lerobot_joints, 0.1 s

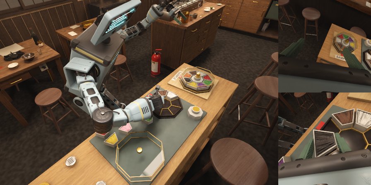R joints 109 54 -94 102 -47 59 -75, 461 -142 78, -20 75 -63, 96 26 0, 58. L joints 101 65 -24 85 -98 84 -6, 591 497 382, 78 -25 -57, -30 -95 1, 110. Torso joints 400. Base. Camera 572 -904 855, -19 71 -68, 97 23 -4
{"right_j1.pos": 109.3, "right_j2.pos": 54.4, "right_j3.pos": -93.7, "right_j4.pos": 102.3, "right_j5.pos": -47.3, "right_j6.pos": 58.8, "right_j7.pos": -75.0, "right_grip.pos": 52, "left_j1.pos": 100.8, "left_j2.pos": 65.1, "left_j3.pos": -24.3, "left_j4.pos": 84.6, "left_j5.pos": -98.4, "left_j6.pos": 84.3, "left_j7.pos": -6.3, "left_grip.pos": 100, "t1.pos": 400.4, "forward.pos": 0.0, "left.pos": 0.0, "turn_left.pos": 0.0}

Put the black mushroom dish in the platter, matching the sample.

{"right_j1.pos": 108.4, "right_j2.pos": 54.4, "right_j3.pos": -93.9, "right_j4.pos": 102.2, "right_j5.pos": -47.8, "right_j6.pos": 57.9, "right_j7.pos": -75.3, "right_grip.pos": 45, "left_j1.pos": 100.8, "left_j2.pos": 65.1, "left_j3.pos": -24.3, "left_j4.pos": 84.6, "left_j5.pos": -98.4, "left_j6.pos": 84.3, "left_j7.pos": -6.3, "left_grip.pos": 100, "t1.pos": 400.4, "forward.pos": -0.3, "left.pos": -0.1, "turn_left.pos": 0.0}
